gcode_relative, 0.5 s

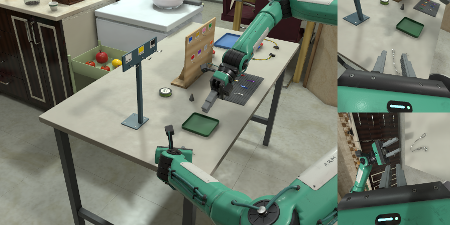R 563 -3 181, 27 80 -54, -1 -56 -83, 12. L 627 121 77, 21 -87 -45, -97 -23 -1, 34. Camera 371 952 811, 27 -78 -56, -94 -33 1

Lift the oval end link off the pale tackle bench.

T1 G91 G1 X-18.9 Y-19.0 Z61.6 A36.5 B-6.1 C-7.4 S12.0
T2 G91 G1 X6.8 Y-44.5 Z-28.7
